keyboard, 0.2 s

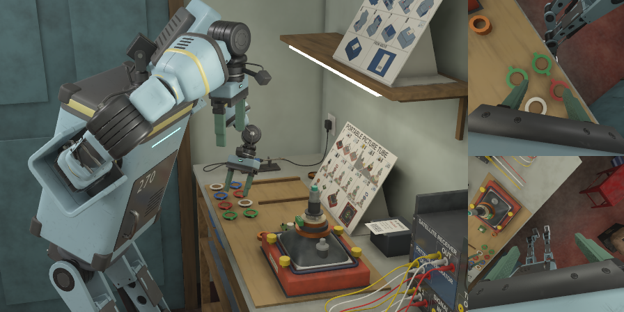R -14 400 1251, 0 100 0, -34 0 -94, 110. L -8 843 1952, -28 87 -42, -84 -1 55, 68. Base. Camera 926, -1 34 94, 100 2 0

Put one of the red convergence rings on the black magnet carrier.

L> a25 f11 w13
